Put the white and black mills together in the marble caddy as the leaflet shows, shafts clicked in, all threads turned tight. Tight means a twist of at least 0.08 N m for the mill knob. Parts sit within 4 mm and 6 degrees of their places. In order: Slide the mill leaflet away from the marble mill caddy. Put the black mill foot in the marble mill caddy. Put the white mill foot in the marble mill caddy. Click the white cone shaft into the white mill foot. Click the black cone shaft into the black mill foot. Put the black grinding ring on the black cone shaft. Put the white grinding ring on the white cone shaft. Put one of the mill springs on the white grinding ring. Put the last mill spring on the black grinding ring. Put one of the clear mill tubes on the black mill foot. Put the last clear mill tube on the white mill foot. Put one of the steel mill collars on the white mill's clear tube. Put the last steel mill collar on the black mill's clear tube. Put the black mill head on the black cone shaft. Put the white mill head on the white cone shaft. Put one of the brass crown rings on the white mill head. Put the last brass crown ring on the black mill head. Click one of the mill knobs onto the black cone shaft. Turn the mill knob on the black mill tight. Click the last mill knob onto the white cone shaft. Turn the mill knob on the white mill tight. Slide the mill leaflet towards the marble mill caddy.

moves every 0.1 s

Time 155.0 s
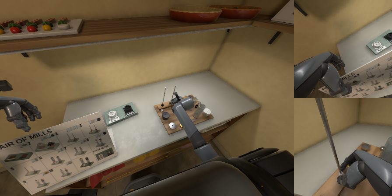C547 R552654387447576536570516570005t517528623i524555624m506544567r487541559e572619263 L388581300517594470549466420060t517491624i527415625m506415625r484415621e379521207 E484547

Rm500500497r500501498
hold
Ri499493498m500501498r500501499
hold
hold
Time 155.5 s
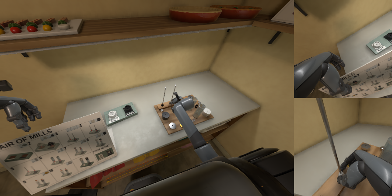C547 R552654387447577536570516570005t517528623i524555625m506545564r487542557e572619263 L388581300517594470549466420060t517491624i527415625m506415625r484415621e379521207 E484547

R500494500
R500488500
R500484499
R498484496
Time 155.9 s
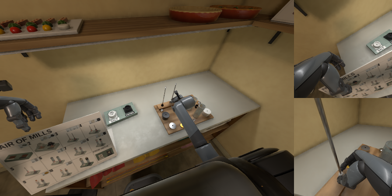C547 R552650387447576536570516570005t517528623i524555625m506545564r486542557e573619263 L387581300517594470549466420060t517491624i527415625m506415625r484415621e379521207 E484547

R492486487500499500500t502509498i499491497
R485489477500498500500t502511497i499489496e503501482
R476492469500495500500t502513497i499487495
R468493466500490500500t503515496i499486494
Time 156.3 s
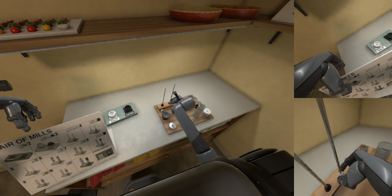C547 R545645377445577534567516572004t516529623i524555625m506545564r486542557e573620256 L387581300517594470549466420060t517491624i527415625m506415625r484415621e379521207 E484547

R461494469500487500500t503516495i499484493
R457494473499484500500t504517495i499484492
R455495480499483500500r500501499e507498499
R453496485500482500500
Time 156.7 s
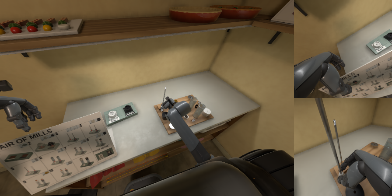C547 R527642365440577521550516585003t515530623i524554624m506545564r486543557e574620251 L388581300517594470549466420060t517491624i527415625m506415625r484415621e379521207 E484547

R453496489500481500500
R452496492500481500500
R450497496500481501500
R449498498499482501500
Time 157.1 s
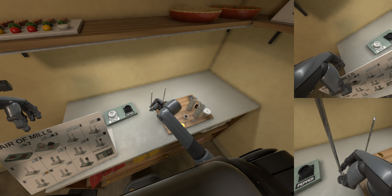C547 R505641361436577503523516596003t515530623i524554624m506545564r486543556e574619259 L387581300517594470550466420060t517491624i527415625m506415625r484415621e379521207 E484547

R448499500499483501500
R447499502500483501500e487497534
R448499503500484501500e485495535
R448500502500484501500
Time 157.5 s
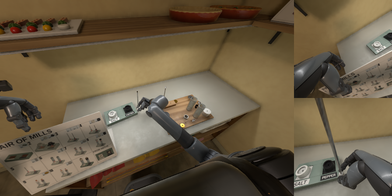C547 R481641360437576486498516599003t515530623i524554624m506545564r486543556e568618273 L387581300517594470550466420060t517491624i527415625m506415625r484415621e379521207 E484547

R447500502500485500500
R447499503500485500500
R447499503500485501500
R448499503500486501500
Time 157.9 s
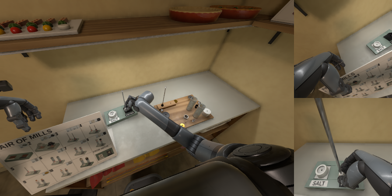C547 R458641361442576471475517595003t515530623i524554624m506545564r486543556e556615288 L388581300517594470550466420060t517491624i527415625m506415625r484415621e379521207 E484547

R453499502501488500500
R459500501501489500500e476483526
R471502500500493500500t506517495i499485493e487484523
R484504500500497500500e492490513
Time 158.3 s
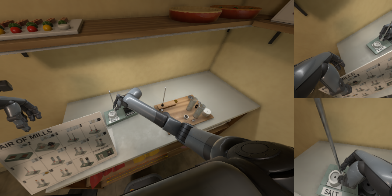C547 R442641361447577463460516590003t515530623i524554624m506545564r486543556e545607299 L388581300517594470550466420060t517491624i527415625m506415625r484415621e379521207 E484547

R493503500
Rt505514496i499487495
R501500500501500500500t504509498i499492497
R501500500t503507499i499493498
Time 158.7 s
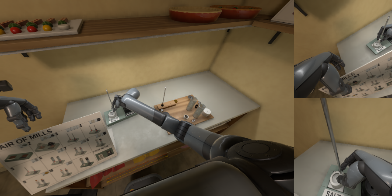C547 R439642361448577462458516590004t517530623i524555625m506545564r486543556e544607300 L387581300517594470550466420060t517491624i527415625m506415625r484415621e379521207 E484547

R500500500500500500500
Rt502507498
hold
R499500499
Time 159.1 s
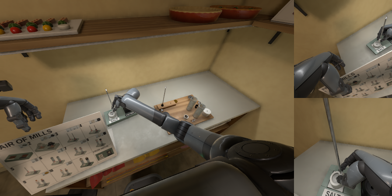C547 R439642361448577462458516590005t518529623i524556625m506545564r486543556e544607300 L388581300517594470549466420060t517491624i527415625m506415625r484415621e379521207 E484547

R497501498501500500500
R496502497e501499502
R496503497501500500500e502498503
R496502497e501498502
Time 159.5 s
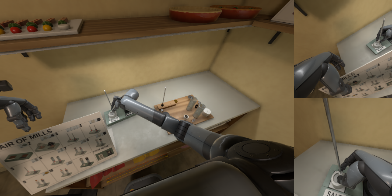C547 R437643360448577463458515590005t518529623i524556625m506545564r486543556e544606300 L388581300517594470549466420060t517491624i527415625m506415625r484415621e379521207 E484547

R496502497501500500500e500499501
R496501497502500500500e499499501
R496502497e499500500
R496502497501500500500
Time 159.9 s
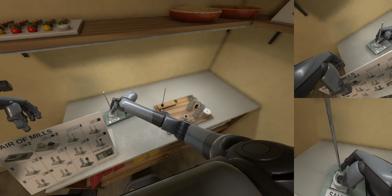C547 R435644359448578465458513590005t518529623i524556625m506545564r486543556e544606301 L387582300517594470549466420060t517491624i527415625m506415625r484415621e379522207 E484547

R496502497501500500500
R496502497
R498502498
R500502500
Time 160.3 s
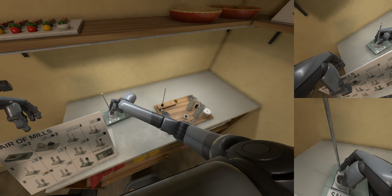C547 R433645357448578465458512590005t518529623i524556625m506545564r486543556e543606300 L388581300517594470549466420060t517491624i527415625m506415625r484415621e379521207 E484547

R500503500
R500503500
R501504500
R501504500
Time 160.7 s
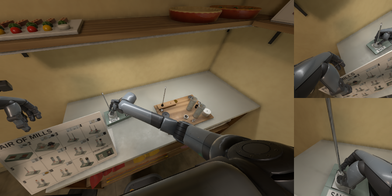C547 R433646358448578465458512590005t518529623i524555625m506545564r486543556e543607300 L387581300517594470549466420060t517491624i527415625m506415625r484415621e379521207 E484547

R501505500t500509498i499492497e501499502
R500500500500500500500t500511497i499489495
Rt500512497
hold
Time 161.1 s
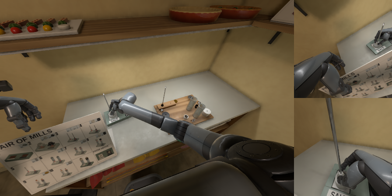C547 R433646358448578465458512590004t517529623i524555625m506545564r486543556e543606300 L387581300517594470549466420060t517491624i527415625m506415625r484415621e379521207 E484547

Rt502512497
hold
hold
R500497501500500499500t502510498i499492497
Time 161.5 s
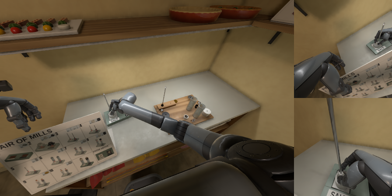C547 R433646358448578465458512590004t517529623i524555624m506545564r486543556e543606301 L387581300517594470549466420060t517491624i527415625m506415625r484415621e379521207 E484547

R500494500500500498500t502507498i500494498
R500494500
hold
hold
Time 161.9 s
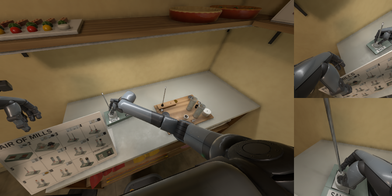C547 R434645358450579465458513590005t517529623i524556625m506545564r486543556e543606301 L388581300517594470549466420060t517491624i527415625m506415625r484415621e379521207 E484547

hold
hold
R501501499501500501500
hold
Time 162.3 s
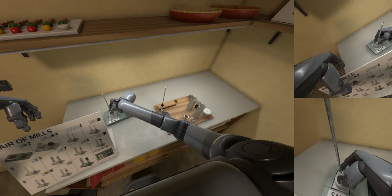C547 R434645357449579466458512590005t517529623i524556625m506545564r486543556e543606301 L388581300517594470549466420060t517491624i527415625m506415625r484415621e379521207 E484547

R501502499
R501502499
R500503500
R500503500
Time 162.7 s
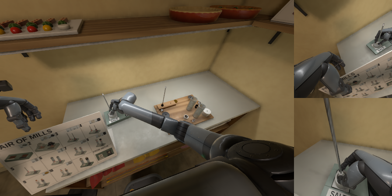C547 R434646357449579466458512590005t517529623i524556625m506545564r486543556e543606300 L387581300517594470549466420060t517491624i527415625m506415625r484415621e379521207 E484547

R500503500
R500504500
R500504500
R501503500
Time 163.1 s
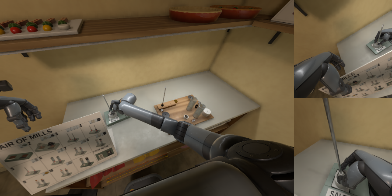C547 R434647357449579466458512590005t517529623i524556625m506545564r486543556e543607300 L388581300517594470549466420060t517491624i527415625m506415625r484415621e379521207 E484547

hold
hold
R500500500
hold
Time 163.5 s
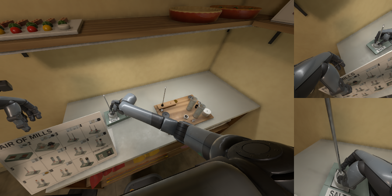C547 R434648357449579466458512590005t517529623i524556625m506545564r486543556e543607300 L388581300517594470549466420060t517491624i527415625m506415625r484415621e379521207 E484547

hold
R500502500
R500504500
R501505499
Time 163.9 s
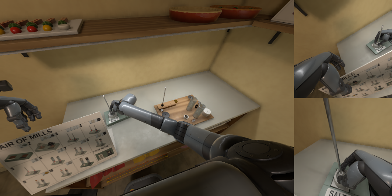C547 R434649357449579466458512590005t517529623i524556625m506545564r486543556e543607300 L388581300517594470549466420060t517491624i527415625m506415625r484415621e379521207 E484547

R501506499
R501508500t501508499i499492497e501499501
R500509500t501509498i499489496
R501510499t500510498i499487495
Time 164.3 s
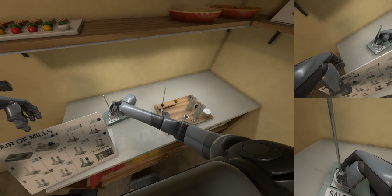C547 R433650358448579466458511590004t519530623i524556625m506545564r486543556e543606300 L387581300517594470550466420060t517491624i527415625m506415625r484415621e379521207 E484547

R501512499t500512497i499486494
R501515499t500514496i499484493
R501517499t500516495i499482492
R501519499
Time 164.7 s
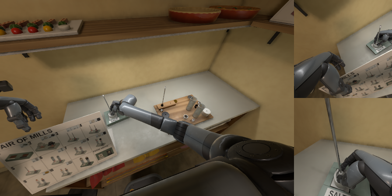C547 R433650358447578467458510590003t519530623i524555625m506545564r486543556e542606301 L387581300517594471550466420060t517491624i527415625m506415625r484415621e378522208 E484547

R501521499e501500501
R502523499e503499503
R499502503499500499500e498502497
R499502502499500499500e496504494
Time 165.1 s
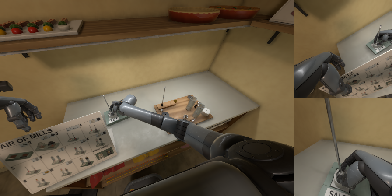C547 R433650359447578466458511590004t518530623i524555625m506545564r486543556e542606302 L387581300517594471550466420060t517491624i527415625m506415625r484415621e378522208 E484547

hold
R500503500i499485493
Rt502517495
hold
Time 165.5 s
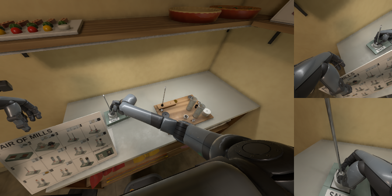C547 R433650358447578466458511590003t517530623i524554624m506545564r486543556e542606301 L387581300517594470550466420060t517491624i527415625m506415625r484415621e379522207 E484547

R500504500
R501506499500500499500
R502508498500500498500
R503510498
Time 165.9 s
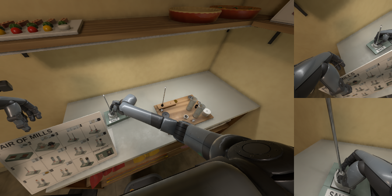C547 R433650358448578466458511590003t518530622i524555624m506545564r486543556e542606300 L387581300517594470550466420060t517491624i527415625m506415625r484415621e379522207 E484547

R502512498
R502515499
R502517499e501500501
R502519499e502498503
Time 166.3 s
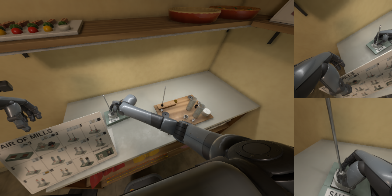C547 R433650359447578466458510590003t519531622i524555625m506545564r486543556e542606302 L387581300517594471550466420060t517491624i527415625m506415625r484415621e378522208 E484547

R502521499e502499502
R502523499e500501499
R502526499499501497500e498503497
R503528499
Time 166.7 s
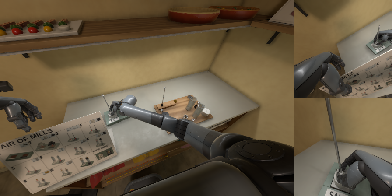C547 R432651359446578467458509590003t519530622i524554624m506545564r486543556e542605304 L387581301517594471550466420060t517491624i527415625m506415625r484415621e378522208 E484547

R503530499
R503533499
R498503504499500500500
R497504504
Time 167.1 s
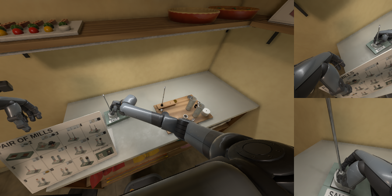C546 R432650359446577466457510590003t519530622i524555624m506545564r486543556e543605304 L387581301517594471550466420060t517491624i527415625m506415625r484415621e378522208 E484547

hold
R500505501
hold
hold
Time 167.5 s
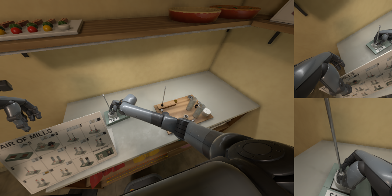C547 R432650359446577466457509590004t518528623i524552624m506545564r486543556e543604303 L387581300517594470550466420060t517491624i527415625m506415625r484415621e379522207 E484547

R500504502t500517495i499486493
R500503501
R500502501
R500501501
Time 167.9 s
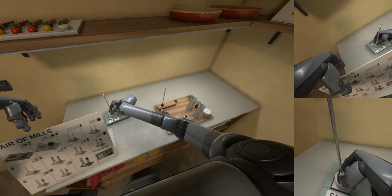C547 R432650359446577466457510590003t517529623i524551623m506545564r486543556e543605303 L387581300517594470549466420060t517491624i527415625m506415625r484415621e379521207 E484547

hold
L500501501
R502502502
Rt504516496
hold
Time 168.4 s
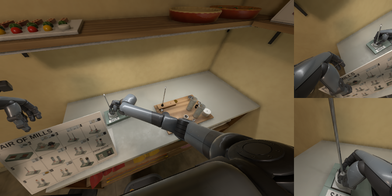C547 R432650359446577466457510590002t516530622i524551623m506545564r486543556e544605303 L387582300517594470549466420060t517491624i527415625m506415625r484415621e379521207 E484547

R501500501
R501498501
R500498501
R500498501501500500500t502516495i499487494
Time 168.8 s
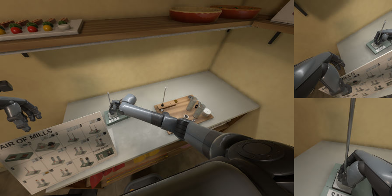C547 R432649358446577466457510590000t519535622i523545620m506545564r486543556e544604303 L388582300517594470549466420060t517491624i527415625m506415625r484415621e379521207 E484547

R502500502i499493497
hold
R500500501t501513496i500492497
hold
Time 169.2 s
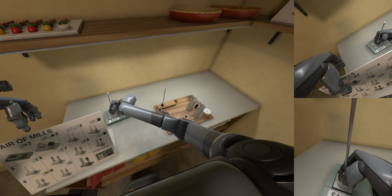C547 R432649358446577467457509590000t517535622i523545621m506545564r486543556e544605303 L387582300517594470549466420060t517491624i527415625m506415625r484415621e379521207 E484547

Rt501514496i499491496
Rt501515495i499490495
Rt501515495
Rt501511497i500496498m500500501r500499502
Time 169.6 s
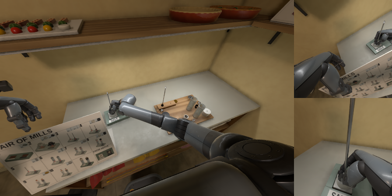C547 R432649358446577467457509590000t517535622i523544621m506545564r486543556e544605303 L388582300517594470549466420060t517491624i527415625m506415625r484415621e379521207 E484547

Rt501500499i501510502m500500506r500499505
Rt500490501i502523504m500499509r500498508
Rt499488501i502523503m500501507r500499507
R501500501t498489501m500500505r500499505
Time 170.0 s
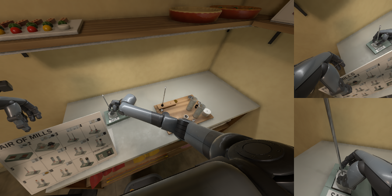C547 R432649358446577467457509590010t517527623i525564625m506544572r487541564e544605302 L388582300517594470549466420060t517491624i527415625m506415625r484415621e379521207 E484547

Rt500496500i501505500m500500503r500499503
Rm500499502
Rt500501500
hold
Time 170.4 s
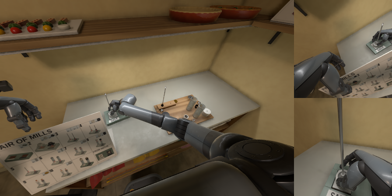C547 R432649358446577467457509590017t517523623i526569625m506544575r487540567e544605302 L387582300517594470549466420060t517491624i527415625m506415625r484415621e379521207 E484547

hold
hold
hold
hold
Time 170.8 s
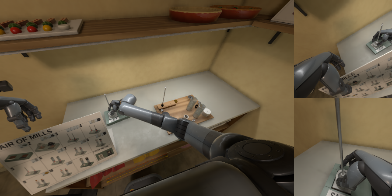C547 R432649358446577467457509590016t516524623i526569625m506544575r487540567e544605302 L388582300517594470549466420060t517491624i527415625m506415625r484415621e379521207 E484547

hold
hold
hold
hold
